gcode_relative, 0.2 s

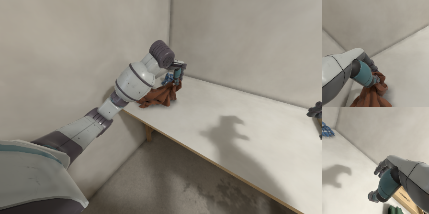R 765 -264 218, 26 7 -96, 93 25 27, 68, tips 21 14 153, 30 103 155, 6 103 155. L 800 321 200, 24 1 -97, -96 -11 -24, 0, tips 21 -44 154, 31 -67 155, 6 -64 154. Base. Head 35 40. Camera 229 49 514, 63 44 -64, 57 -82 0

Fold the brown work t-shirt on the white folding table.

T1 G91 G1 X0.0 Y0.0 Z0.0 A0.0 B0.0 C0.0 S68.4
T2 G91 G1 X8.6 Y-12.7 Z22.3 A0.6 B-2.7 C-1.0 S0.0
